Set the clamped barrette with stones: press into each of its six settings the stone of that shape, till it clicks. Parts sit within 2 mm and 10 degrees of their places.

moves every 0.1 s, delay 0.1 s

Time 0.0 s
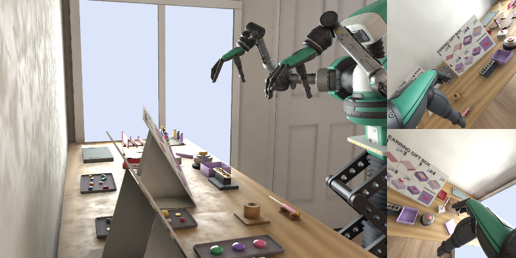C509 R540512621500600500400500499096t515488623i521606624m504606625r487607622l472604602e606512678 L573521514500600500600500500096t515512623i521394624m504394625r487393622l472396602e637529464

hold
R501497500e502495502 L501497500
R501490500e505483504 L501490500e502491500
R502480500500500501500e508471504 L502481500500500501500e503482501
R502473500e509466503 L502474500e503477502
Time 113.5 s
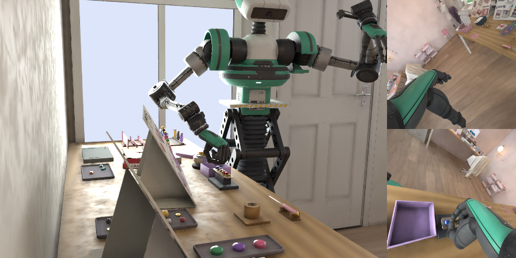C509 R527588567500600500596500471000t518540606i519551608m507543571r490540563l479539557e471530648 L666494585500600501481499598096t515512623i521394624m504394625r487393622l472396602e700500660

R501504501m500500497r500500497l500500498
R500505500m500500497r500501497l500500498
R500504500m500500497l500501498
R500503500m500501498
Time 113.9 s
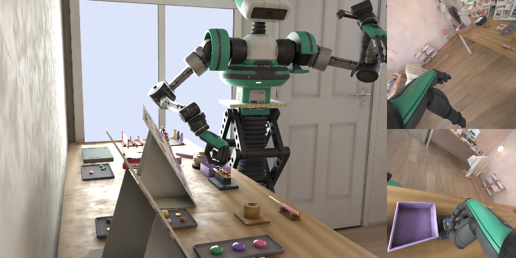C509 R527589568500600500596500471000t518540606i519551608m507544567r490540559l479540554e471531648 L666494585500600501481499598096t515512623i521394624m504394625r487393622l472396602e700500660

R500503501m500501498r500501499l500501499
R500503500r500501499
R500504500
R500504500
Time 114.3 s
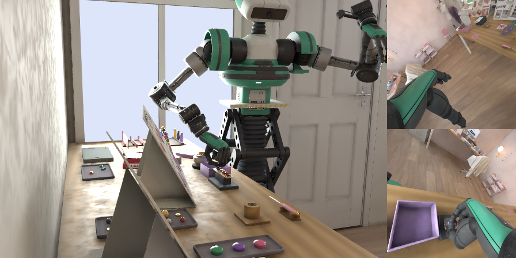C509 R527590568500600499596499471000t518540606i519551607m507545564r490542558l478541553e471531649 L666494585500600501481499598096t515512623i521394624m504394625r487393622l472396602e700500660

R500504501
hold
R500500500
hold
hold
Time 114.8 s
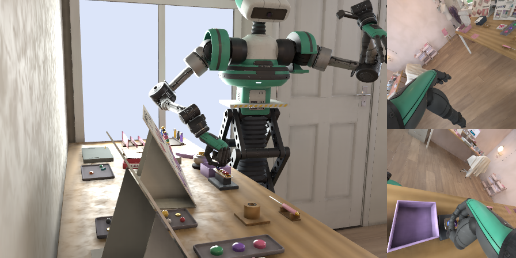C509 R527590568500600499596499471000t518540606i519551607m507545564r490542557l478541552e471531648 L666494585500600501481499598096t515512623i521394624m504394625r487393622l472396602e700500660

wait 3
R499499500
R499498500
R499493501
R499486501r499501500
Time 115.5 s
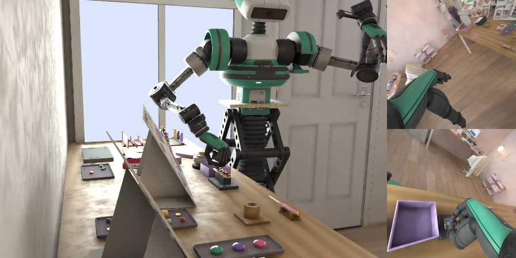C509 R527590568500600500596500471000t518540606i519551607m507545564r490542557l478541552e471531648 L666494585500600501480499598096t515512623i521394624m504394625r487393622l472396602e700500660

R496473501
R491462501500501500500
R482450503501503500500t500501499i500500499m500500502r500499502l501499501
R474444506501504500500t500496500i499507500m500497504r501498504l501498503
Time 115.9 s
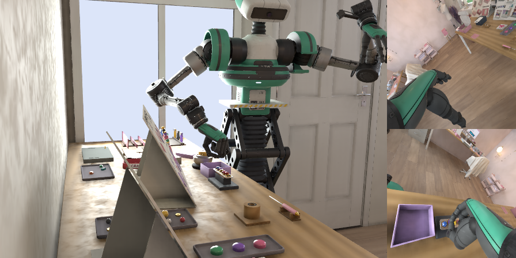C509 R525580568500600499596500470000t518540606i519551607m507545564r490542558l478541552e467527649 L666494585500600501481499598096t515512623i521394624m504394625r487393622l472396602e700500660

R467441508500505500500t500492501i499511500m500499505r500498507l501498506
R463443510500506500500r500499506l500499505e489485519
R459447511501507500500t500495500m500500503r500500504e496495520
R455451513501508500500m499500505l500500502
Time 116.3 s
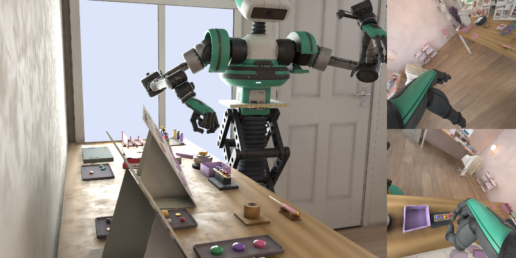C509 R513558571500600499593499464003t517534607i518561607m507543569r490540564l479539558e461518655 L666494585500600501481499598096t515512623i521394624m504394625r487393622l472396602e700500660

R451454514501508501500
R448458515501509501500
R445462517501510500500
R442467519501512500500
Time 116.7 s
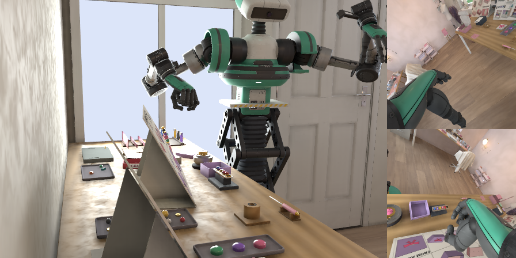C509 R494539577500600499588499453006t517532606i518562608m506543574r490540566l479539560e461519663 L666494585500600501481499598096t515512623i521394624m504394625r487393622l472396602e700500660

R440472520502513500500
R438478522502513501500
R436487523501514501500e497492517
R435495524501515501500e497490521
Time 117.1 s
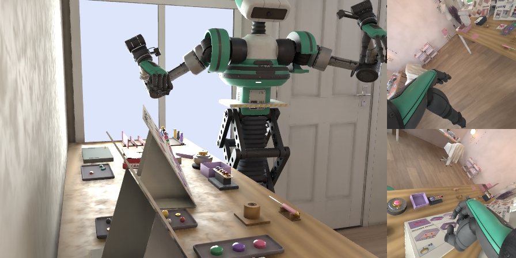C509 R471527585501600499579499439006t517532606i518562608m506543574r490540566l479539560e462520668 L666494585500600501481499598096t515512623i521394624m504394625r487393622l472396602e700500660

R436505525501516501500e500495519
R437514526500516500500e504501515
R440525526500516500500
R443533525501516501500
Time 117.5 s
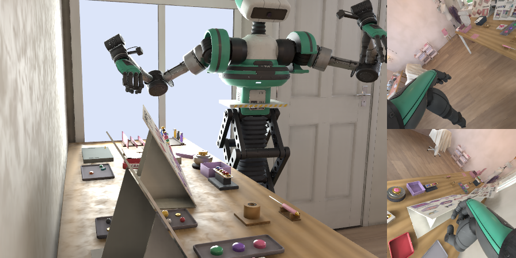C509 R445528595501600499564499424006t517532606i518562608m506543574r490540566l479539560e462519675 L666494585500600501481499598096t515512623i521394624m504394625r487393622l472396602e700500660

R449542523501515501500
R454548522501515501500
R459553520500514501500
R463557518500512501500
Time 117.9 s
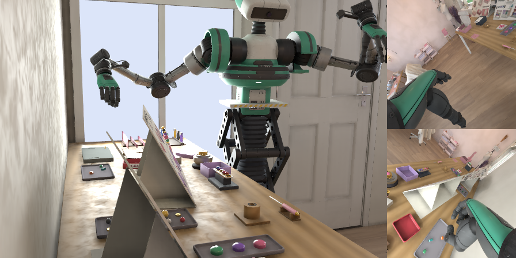C509 R425543604501600500547500412006t517532606i518562608m506543574r490540566l479539560e465521679 L666494585500600501481499598096t515512623i521394624m504394625r487393622l472396602e700500660

R468561516500511501500
R472563515500510501500
R475566513500509501500
R479566512500507501500
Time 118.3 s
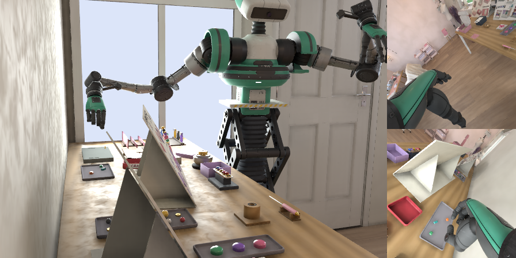C509 R411566610501600500533499405006t517532606i518562608m506543574r490540566l479539560e468525679 L666494585500600501481499598096t515512623i521394624m504394625r487393622l472396602e700500660

R483561509500506501500
R488553508501504501500
R492540505501502501500
R496527503500501501500
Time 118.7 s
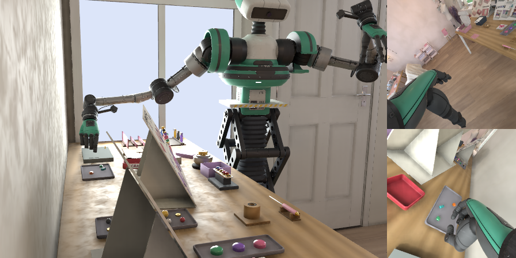C509 R404590614501600500525499403006t517532606i518562608m506543574r490540566l479539560e468527672 L666494585500600501481499598096t515512623i521394624m504394625r487393622l472396602e700500660

R498515502
R499508501
R499504501
hold
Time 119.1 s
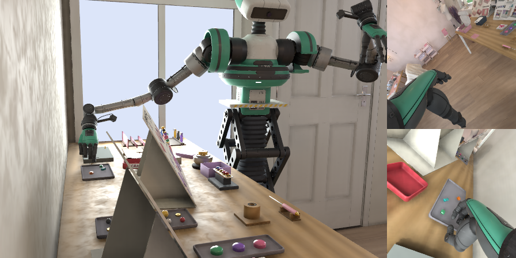C509 R403598615500600500524499403006t517532606i518562608m506543574r490540566l479539560e467528668 L666494585500600501481499598096t515512623i521394624m504394625r487393622l472396602e700500660

hold
hold
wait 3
R501504500
R502507501500501499500
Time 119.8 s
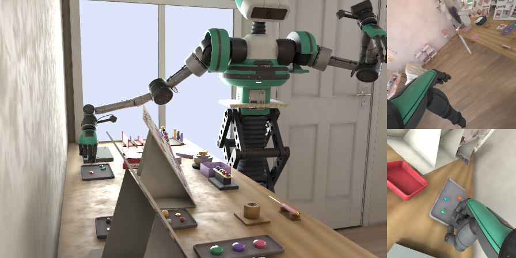C509 R403598615500600500524500403006t517532606i518562608m506543574r490540566l479539560e467528667 L666494585500600501481499598096t515512623i521394624m504394625r487393622l472396602e700500660

R501508501
R500507500
R500506500
R500505500
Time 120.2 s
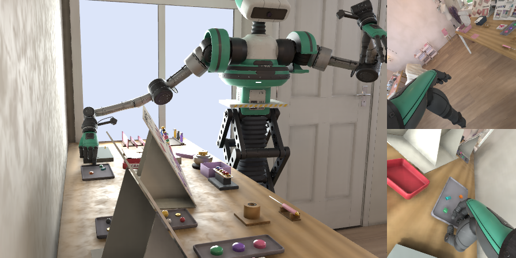C509 R403601615501600500523499403006t517532606i518562608m506543574r490540566l479539560e467528666 L666494585500600501481499598096t515512623i521394624m504394625r487393622l472396602e700500660

R500503500
R500502500
hold
hold
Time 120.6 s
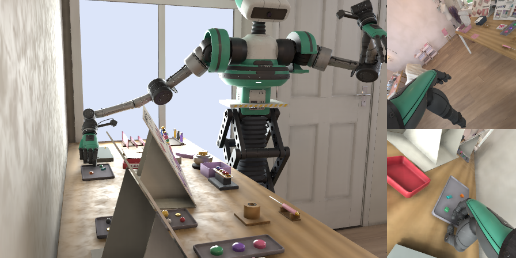C509 R403603615501600500523499403006t517532606i518562608m506543574r490540566l479539560e467528665 L666494585500600501481499598096t515512623i521394624m504394625r487393622l472396602e700500660

hold
Rt500505500i500495500
hold
Ri500495500
Ri501495500
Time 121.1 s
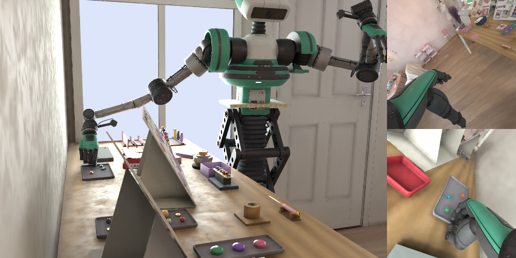C509 R403603615501600500523499403000t517536606i518558608m506543574r490540566l479539560e467528665 L666494585500600501481499598096t515512623i521394624m504394625r487393622l472396602e700500660

Rt500501500i501495500
Rt500501500i501495500
Rt500502500i500496500
Rt500503500i499500500
Rt500501499i500498499l500500499
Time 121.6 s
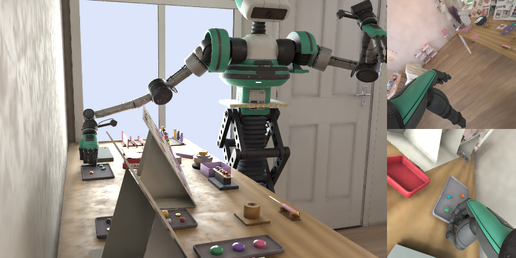C509 R403603615501600500523499403000t517537607i519553609m506543574r490540566l479539560e467528665 L666494585500600501480499598096t515512623i521394624m504394625r487393622l472396602e700500660

Rt501503497i501495497m500500498r500500498l500501498
Rt501504497i502494496m500500497r500500497l501500497
Ri501494497m500500497r500500497l501501497
Rt500505498m500500497r500500497
Rm500500497r500500497l501500498
